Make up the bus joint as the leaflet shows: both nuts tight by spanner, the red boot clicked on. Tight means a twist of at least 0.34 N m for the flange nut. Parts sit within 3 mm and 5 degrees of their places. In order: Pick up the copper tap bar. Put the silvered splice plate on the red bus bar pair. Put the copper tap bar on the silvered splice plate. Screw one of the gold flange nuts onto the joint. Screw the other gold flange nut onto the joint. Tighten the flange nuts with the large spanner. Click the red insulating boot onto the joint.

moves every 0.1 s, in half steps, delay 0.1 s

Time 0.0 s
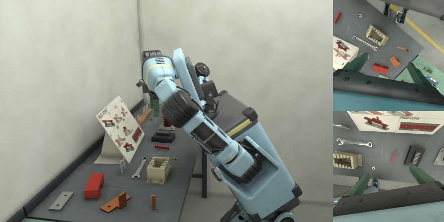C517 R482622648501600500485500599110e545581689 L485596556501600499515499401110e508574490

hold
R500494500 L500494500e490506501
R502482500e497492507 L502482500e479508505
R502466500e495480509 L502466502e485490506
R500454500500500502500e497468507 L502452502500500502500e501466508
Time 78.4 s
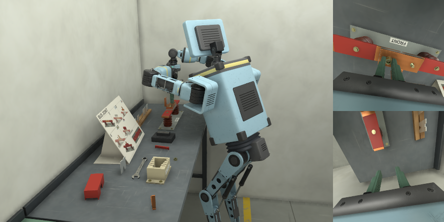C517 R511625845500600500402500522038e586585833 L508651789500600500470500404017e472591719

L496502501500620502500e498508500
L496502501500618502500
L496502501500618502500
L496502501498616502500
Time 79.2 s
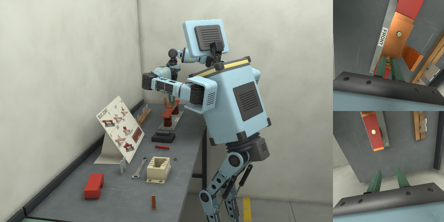C517 R511625845500600500402500522038e586585833 L507651789501600500401501510017e471596719

L498500500500498502509
hold
L500500500500498500500
L500500500500466500500
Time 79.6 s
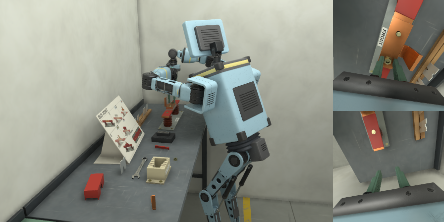C517 R511625845500600500402500522038e586585833 L507651789500600500400500509026e471596719

L500500500500418500500e502488500
L500500500500390500500
L500500500500382500500
L502500500500382498500e502486498
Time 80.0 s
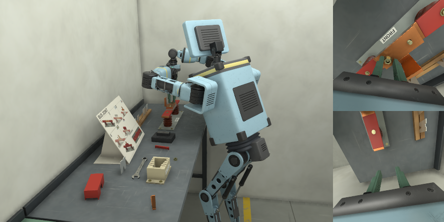C517 R511625845500600500402500522038e586585833 L507651789500600500413500451026e472594719

L500500500500382498500
L500500500500382500500
L500500500500382500500
L500500500500382500500e504482499
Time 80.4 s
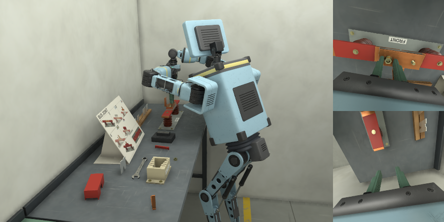C517 R511625845500600500402500522038e586585833 L507651789500600500481500402026e472592719

L500500500500380500500
L502500502500380500500
L502500500500382500500e506482501
L500498500500382500500
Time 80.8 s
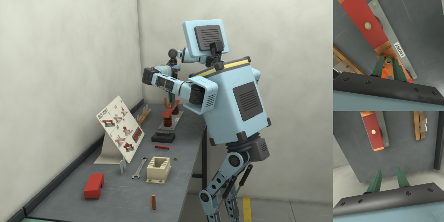C517 R511625845500600500402500522038e586585833 L507651789500600499563499423026e473589719

L500500500502382500500
L500502500500382500500e506482499
L498500500500382500500
L500498500500382500500e508476501
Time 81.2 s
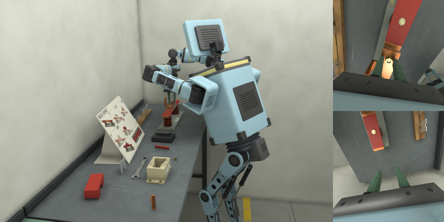C517 R511625845500600500402500522038e586585833 L507651789500600500600500498026e474585719

L500502500500380498500
L500498500500380500500
L500498500500382500500e514470502
L502500500500382500500
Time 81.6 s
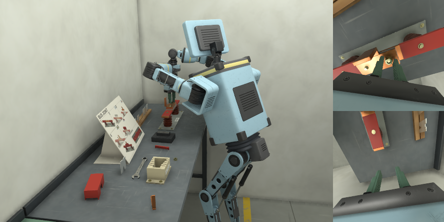C517 R511625845500600500402500522038e586585833 L507651789500600500565500576026e476580719

L500498502500382500500
L500502500500382500500
L500500500500384500500
L500500500500416498500e514476498
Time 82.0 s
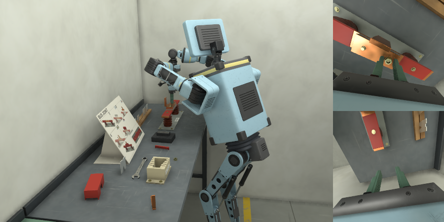C517 R511625845500600500402500522038e586585833 L507651789500600500484500599026e479574720

L500498500500462500500
hold
L500498500500500500500
L500502500500500500489
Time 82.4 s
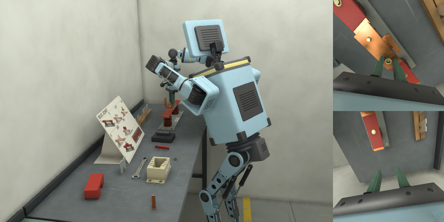C517 R511625845500600500402500522038e586585833 L507651789500600500458500591026e481571720

hold
L500500500
hold
L500500500500502500500
L500500500500536500500
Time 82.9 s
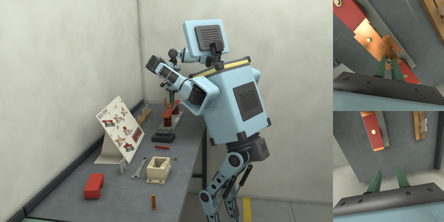C517 R511625845500600500402500522038e586585833 L507651789500600500458500591017e481571720

L500500500500582500500
L500500500500610500500
L500500500500618500500
L500500500500618500500
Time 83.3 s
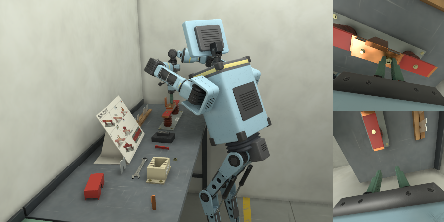C517 R511625845500600500402500522038e586585833 L507651789500600500517500599017e479575720

L500500500500618500500
L500500498500618500500e490520499
L500500498500618500500
L500500498500618500500
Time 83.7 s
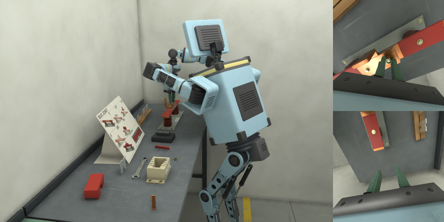C517 R511625845500600500402500522038e586585833 L507651789500600500586500550017e476581719

L498500498500620500500
L498500498500620500500
L498500498500618500500e494516499
L498500498500618500500
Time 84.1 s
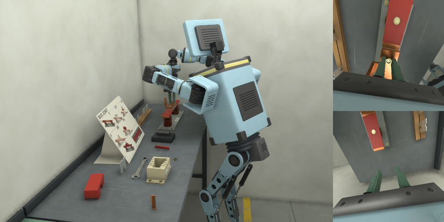C517 R511625845500600500402500522038e586585833 L507651789500600500594499466017e474586719

L498500498500618502500
L498500498500618502500
L498500498500618500500e496512499
L498500498500618500500
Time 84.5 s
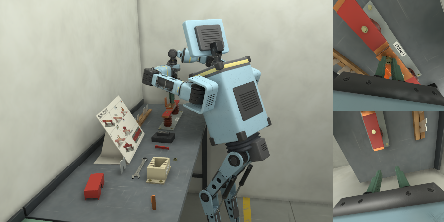C517 R511625845500600500402500522038e586585833 L507651789500600500534500406017e473589719

L496500499500618502500
L496500499500620502500
L496500499500618502500
L496500501500618500500e498508500
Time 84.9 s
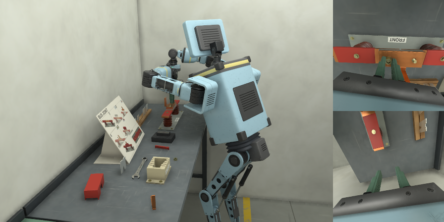C517 R511625845500600500402500522038e586585833 L507651789500600500450500413017e472593719

L496500501500618502500
L498500500500618502500
L498500500500618502500
L498500500500584500500
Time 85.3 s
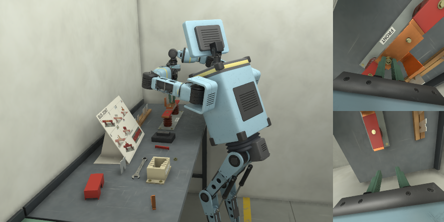C517 R511625845500600500402500522038e586585833 L507652789500600500402500482017e472595719

L498500500500536500500
hold
hold
L498500500500500502509
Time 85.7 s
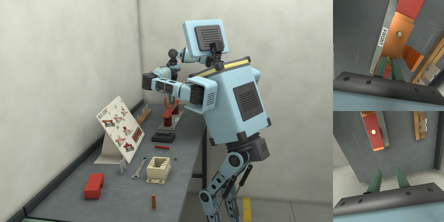C517 R511625845500600500402500522038e586585833 L507652789501600500400501509017e471597719

hold
hold
hold
L502500500500484500500
L500500500500442498500e502488500
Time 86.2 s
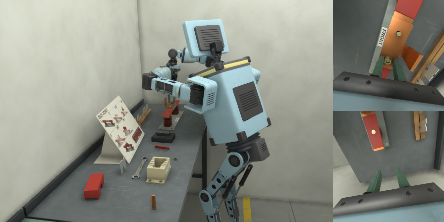C517 R511625845500600500402500522038e586585833 L507652789500600500400500510026e471596719

L500500500500402498500
L500500500500384500500
L500500500500382500500
L500500500500382500500e502486498
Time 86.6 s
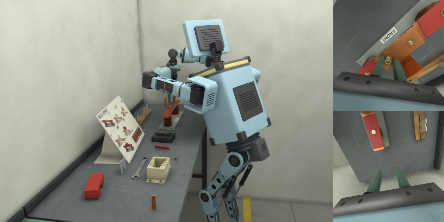C517 R511625845500600500402500522038e586585833 L507652789500600500413500451026e472594719

L500500500500382500500
L500500500500382500500
L500500500500382500500e504484499
L500500500500382500500
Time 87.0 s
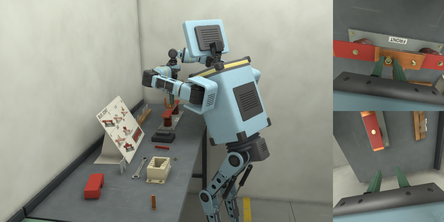C517 R511625845500600500402500522038e586585833 L507652789500600500481499402026e472592719

L500498500502380500500
L500500500502380498500e501484496
L500500500500382498500
L500500500500382500500
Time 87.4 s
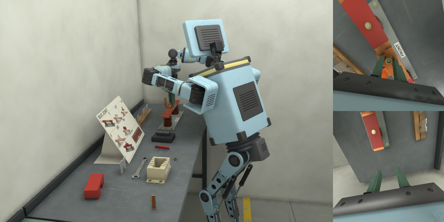C517 R511625845500600500402500522038e586585833 L507652789500600500564500423026e473588719

L502500500500382500500
L500500500500382500500e508478501
L500500500500382500500
L500498500500382500500
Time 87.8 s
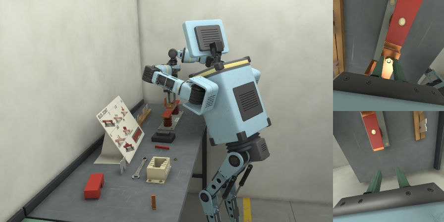C517 R511625845500600500402500522038e586585833 L507652789500600500600500499026e474585719

L500500500500382498500e508478503
L500500500500382500500
L500500500500382500500
L502502500500382498500e512476500
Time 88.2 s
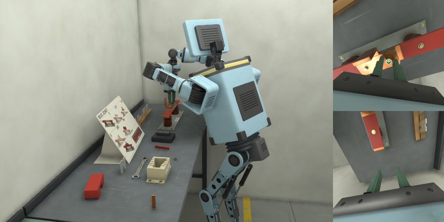C517 R511625845500600500402500522038e586584833 L507651789500600500565500576026e476579719

L500498500500382500500
L500498500500382500500
L500496500500396500500
L500500500500440500500
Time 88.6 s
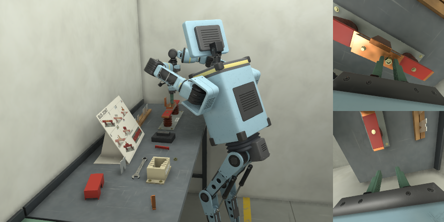C517 R511625845500600500402500522038e586585833 L507651789500600500484500599026e479574719

L500502500500478500500
hold
L500500500
L500500500500502500497
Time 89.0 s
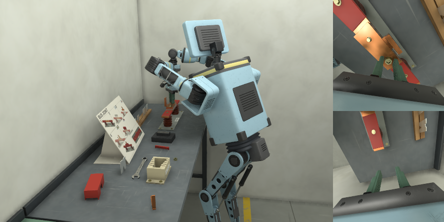C517 R511625845500600500402500522038e586585833 L507652789500600500458500591026e480572720

L500500500
hold
hold
L500500500500500500496
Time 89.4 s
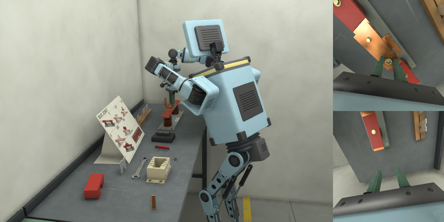C517 R511625845500600500402500522038e586585833 L507652789500600500458500591026e480573720

hold
L500500500500500500497
hold
L500500500500500500497
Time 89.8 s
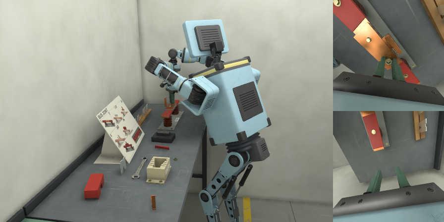C517 R511625845500600500402500522038e586585833 L507652789500600500458500591019e480573720

hold
hold
hold
L500500500500514500500
L500500500500556500500
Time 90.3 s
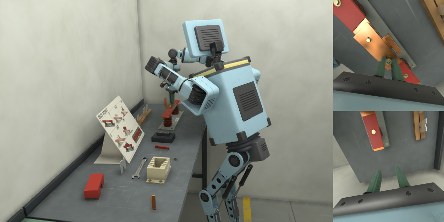C517 R511625845500600500402500522038e586585833 L507652789500600500458500591017e480573720

L500500500500596500500
L500500500500612500500e488522500
L500500500500614500500
L500500500500614500500
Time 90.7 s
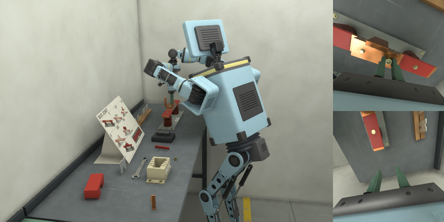C517 R511625845500600500402500522038e586585833 L507652789500600500516500599017e478576719

L500500498500614500500
L500500498500614500500
L500500498500616502500e492518497
L500500498500616502500
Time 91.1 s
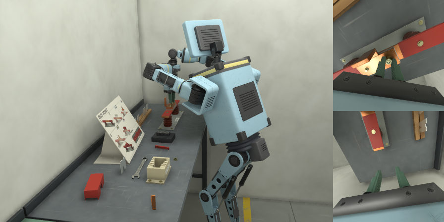C517 R511625845500600500402500522038e586585833 L507652789500600500584500554017e475582719

L498500498500614500500
L498500498500614500500
L498500498500616500500e496512501
L498500498500616502500
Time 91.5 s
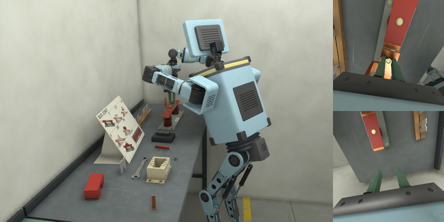C517 R511625845500600500402500522038e586585833 L507652789500600500596500473017e474586719

L498500498498614502500
L498500498498614502500
L498500498500614500500
L496500499500616500500
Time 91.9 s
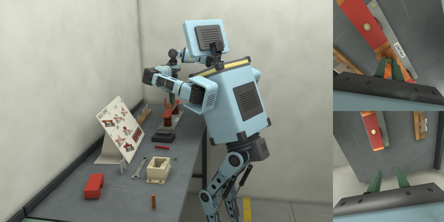C517 R511625845500600500402500522038e586585833 L507652789500600500544500410017e473589719

L496502499500616502500e498508500
L496502499500614502500
L496502499500614502500
L496502501498616500500
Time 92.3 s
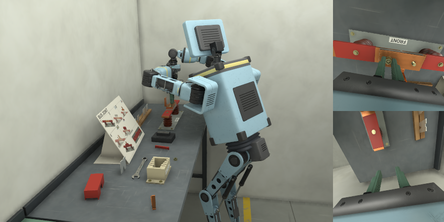C517 R511625845500600500402500522038e586585833 L507652789500600500461500408017e472592719

L496502501498616502500
L496502501500614502500
L498502500500600502500
L498502500500558500500e500498500
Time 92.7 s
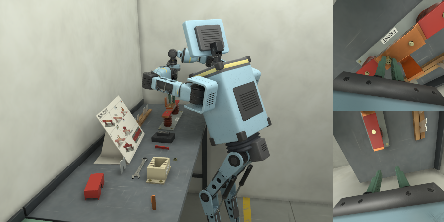C517 R511625845500600500402500522038e586585833 L507652789500600500405500468017e472596719

L498502500500520500500
hold
hold
L498500500500500502511
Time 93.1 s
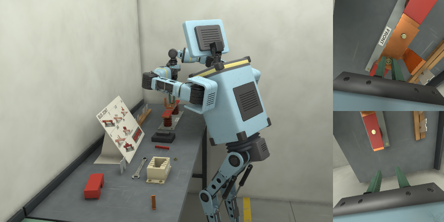C517 R511625845500600500402500522038e586585833 L507652789501600500400501494017e472595719

hold
L498500500500500500500
L500500500
hold
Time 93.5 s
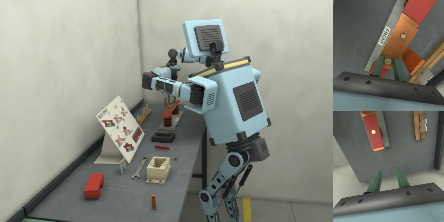C517 R511625845500600500402500522038e586585833 L507652789500600500400500494028e472595719

hold
L502478498
L503458492
L511460464
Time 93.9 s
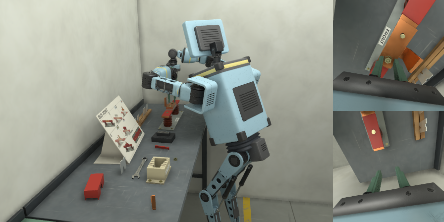C517 R511625845500600500402500522038e586585833 L507649788500600500400500494028e472595719

L512480433
L483494410500498500500
L443498399
L416500399e454506379
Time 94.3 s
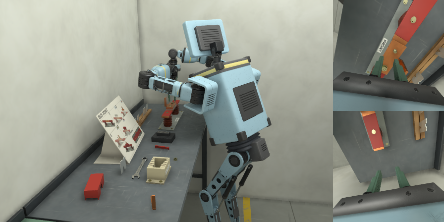C517 R511625845500600500402500522038e586585833 L505645774500600500400500493028e467592710

L410502408498494498500e464506380
L430500434498468500500
L456500462498440500500
L475500481500420500500
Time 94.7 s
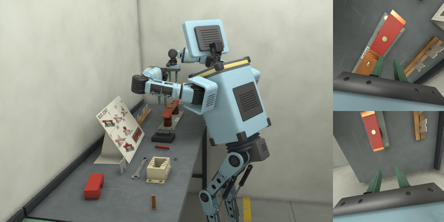C517 R511625845500600500402500522038e586585833 L489645757500600500403500478028e459593686

L480500491500410500503
L485500494500406500500e503486490
L485500496500406500505
L487500496500406500500
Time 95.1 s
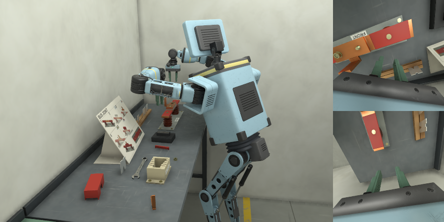C517 R511625845500600500402500522038e586585833 L485644755500600500437500422028e459592682

L489504496500406498506
L488500498500406498500e501490494
L488500498500406500500e501488492
L490498497500404500500e501492492
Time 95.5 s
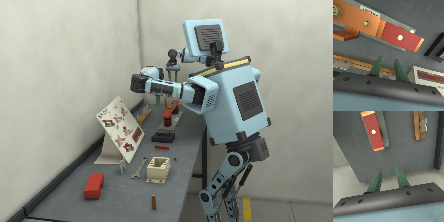C517 R511626845500600500402500522038e586585833 L482645754500600500501500400034e459591680

L490496497500404500503e501492494
L488500498500406500500e501492494
L487504496500406500500e501492494
L488496498500406500500e501486492
